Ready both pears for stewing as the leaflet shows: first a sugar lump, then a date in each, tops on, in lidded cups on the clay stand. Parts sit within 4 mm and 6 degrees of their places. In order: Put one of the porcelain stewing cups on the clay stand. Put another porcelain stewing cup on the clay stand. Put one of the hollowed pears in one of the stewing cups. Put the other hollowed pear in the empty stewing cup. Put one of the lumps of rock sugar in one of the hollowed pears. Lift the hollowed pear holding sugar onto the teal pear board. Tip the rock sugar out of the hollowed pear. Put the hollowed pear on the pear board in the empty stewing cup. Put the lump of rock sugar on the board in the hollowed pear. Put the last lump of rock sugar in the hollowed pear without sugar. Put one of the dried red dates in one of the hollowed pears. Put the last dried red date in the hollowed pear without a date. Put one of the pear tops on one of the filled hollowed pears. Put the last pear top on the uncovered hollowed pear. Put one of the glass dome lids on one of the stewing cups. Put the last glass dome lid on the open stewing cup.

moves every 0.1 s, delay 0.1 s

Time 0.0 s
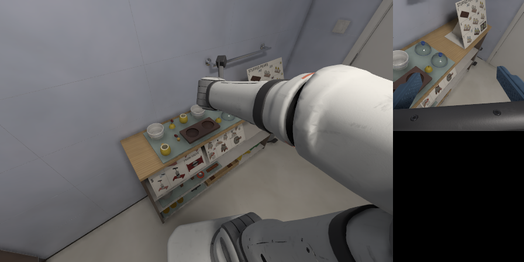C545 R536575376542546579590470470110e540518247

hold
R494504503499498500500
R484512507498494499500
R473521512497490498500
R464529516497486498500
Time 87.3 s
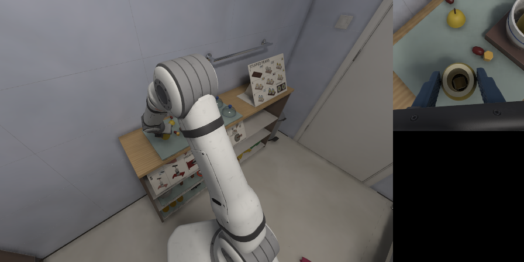C545 R460651399506580559599500490052e495536314

R499509500
R500506500
R500506500500500500515
hold
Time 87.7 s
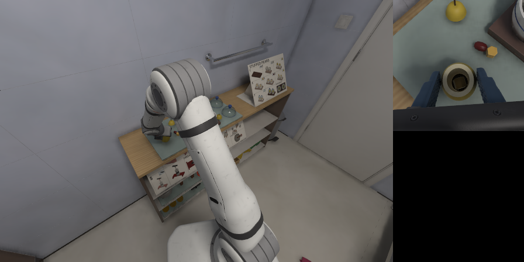C545 R459654400506581558599500489052e494538316

hold
hold
hold
hold
R501500500504500500500
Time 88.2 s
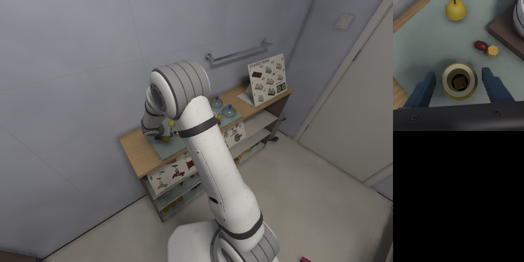C545 R459654400506581558599500489067e494538316

R501501500508500499500
R501501500512500499500
R500502501515500498500
R500502502516500498500
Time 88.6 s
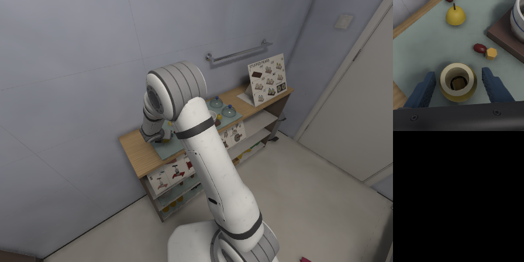C545 R460655400508570571599500489067e491540316

R499503501517500499500
R500504501517500499500
R500504501517500498500
R500505501517500498500
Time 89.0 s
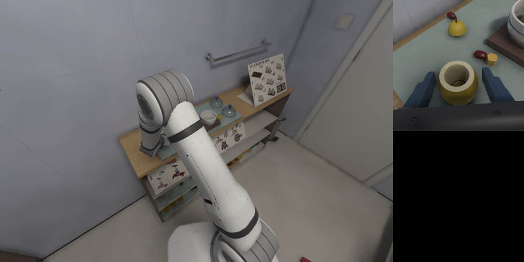C545 R460657400509551586599500489067e484545318

R500505501516500499500
R500504500512500499500
R500502500508500499500
hold
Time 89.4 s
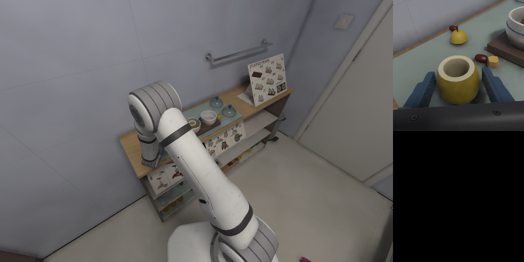C545 R459658400510535593599500489067e479552321

R501500500502500500500
R501500500
R500500500500500500497
R500500500
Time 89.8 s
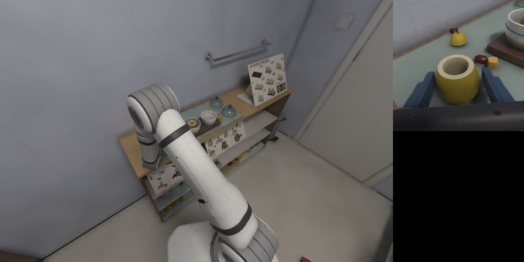C545 R460658401510532594599500489065e477553321

R500500500500500500497
hold
R500500500500500500497
hold
